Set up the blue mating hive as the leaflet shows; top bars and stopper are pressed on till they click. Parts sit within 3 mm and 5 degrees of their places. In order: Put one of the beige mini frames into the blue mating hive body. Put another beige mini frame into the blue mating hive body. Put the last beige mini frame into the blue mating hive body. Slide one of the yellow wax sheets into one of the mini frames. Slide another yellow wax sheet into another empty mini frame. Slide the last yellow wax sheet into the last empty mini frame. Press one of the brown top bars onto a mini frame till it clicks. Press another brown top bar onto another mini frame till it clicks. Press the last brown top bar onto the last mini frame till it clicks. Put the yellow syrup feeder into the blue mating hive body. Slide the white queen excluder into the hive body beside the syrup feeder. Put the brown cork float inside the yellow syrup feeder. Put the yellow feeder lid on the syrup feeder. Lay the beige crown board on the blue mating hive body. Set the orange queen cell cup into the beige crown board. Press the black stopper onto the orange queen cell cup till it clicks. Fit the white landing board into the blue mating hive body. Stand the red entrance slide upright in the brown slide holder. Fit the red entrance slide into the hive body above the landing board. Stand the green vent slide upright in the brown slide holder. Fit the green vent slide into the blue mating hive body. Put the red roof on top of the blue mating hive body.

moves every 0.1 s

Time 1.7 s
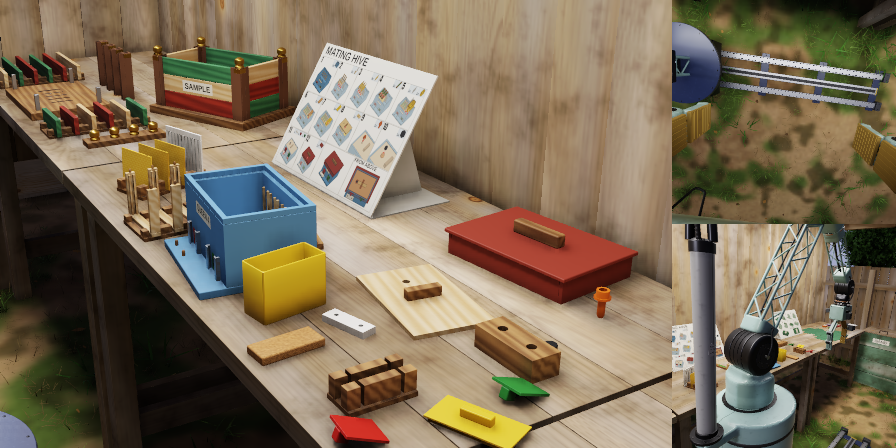C522 R349592525500600500550500414176e311422597

R500500500500500500460
R502499509500503500460
R506497524500508500460
R510495539500514500460
R512494548500517500460
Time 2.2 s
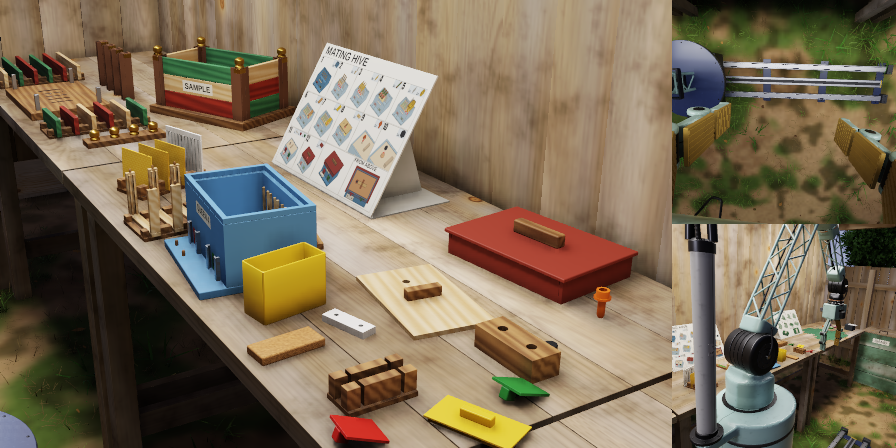C522 R352591536500600499537499407136e311420603

R513494552500518500460
R513493554501519500460
R513493554501519500460
R513493553502519500460
R513494554502519499460
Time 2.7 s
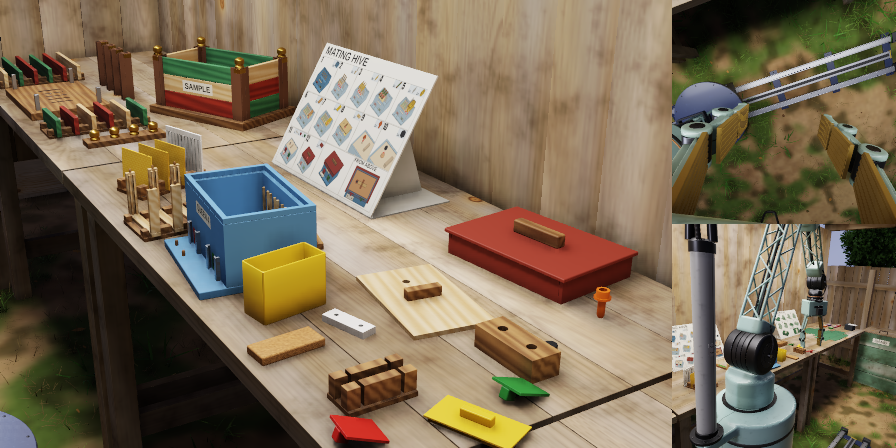C522 R359588564499600498503498400089e311412622

R513494553502519499460
R513493554503519499460
R514493555503519499463
R513494554503519499500
R513494554503519499500
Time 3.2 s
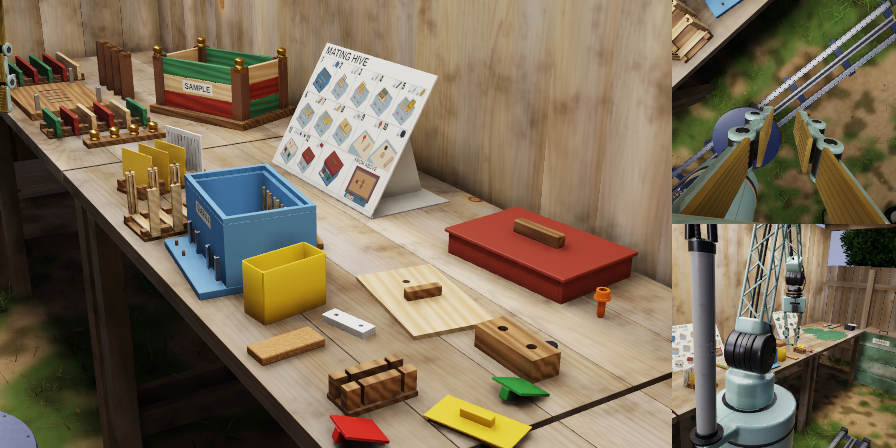C522 R365585592500600497469497405030e309407639

R513494554503519499500
R513494554503519499500
R513494554503519500500
R514494554503519499500
R513494554503519499500
